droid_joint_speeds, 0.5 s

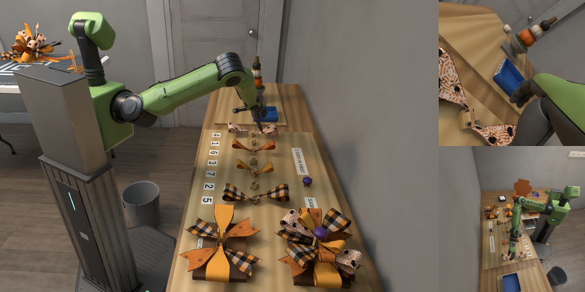R joints -40 129 98 -6 102, 584 -419 902, 25 -25 -93, 91 38 14, 82, tips 15 -1 124, 24 95 125, 6 95 125, -10 40 66. Torso joints 576. Base. Camera -622 -896 1593, 73 43 -54, 50 -86 0

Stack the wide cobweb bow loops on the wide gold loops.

[0.01, 0.00, 0.00, 0.00, 0.00, 0.15, 0.000, 0.000, 0.000, 0.000, 0.000, 0.000, 0.000, 0.000, 0.000, 0.000, 0.000, 0.000, -0.094, 0.000, 0.000, 0.000]
